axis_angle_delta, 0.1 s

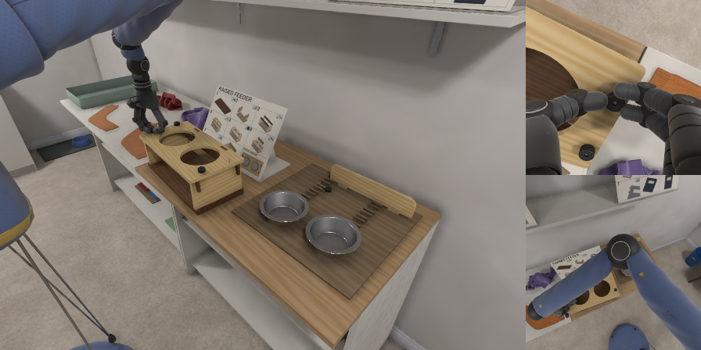R 701 197 155, 0 0 -100, -12 99 0, 10, tips 0 -18 157, 15 10 158, -15 19 160. Base. Camera 55 -794 685, 68 48 -56, 57 -82 0

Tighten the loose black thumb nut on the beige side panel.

position: -0.2 0.0 0.0; rotation: 0.00 0.00 -1.00 25.5; gripper: 0.0; thumb: 0.0 1.3 -0.7; index: 0.0 -0.8 -0.5; middle: 0.0 -1.3 -0.6
base: 0.0 0.0 0.0
